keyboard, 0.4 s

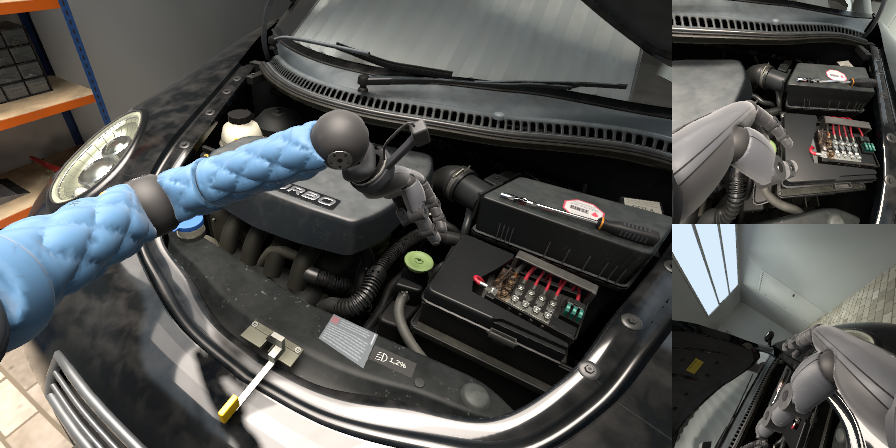R 149 214 44, 13 -11 98, 99 3 -13, 96, tips 17 -13 122, 29 106 124, 6 107 125, -18 107 121. L 168 359 435, 55 74 -38, -33 -23 -91, 8, tips 17 -29 123, 25 -63 125, 6 -44 75, -13 -40 66. Camera 715, 3 63 78, 100 -4 0

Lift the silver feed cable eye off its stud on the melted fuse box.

R> d1 L> d61 f38 s10 e3 j7
